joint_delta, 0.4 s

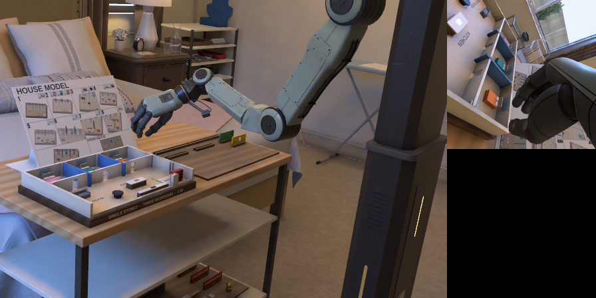R joints 9 22 84 48 -76 -95, 725 62 132, 52 8 -85, 18 96 20, 20, tips 19 37 149, 31 75 150, 9 76 150, -13 48 80. Torso joints 725. Base. Camera -541 1330 658, 57 -77 -30, -78 -61 10

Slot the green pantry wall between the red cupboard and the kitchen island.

R590474514519553506499t500501500i500500500m500499500r500500499 B500500500
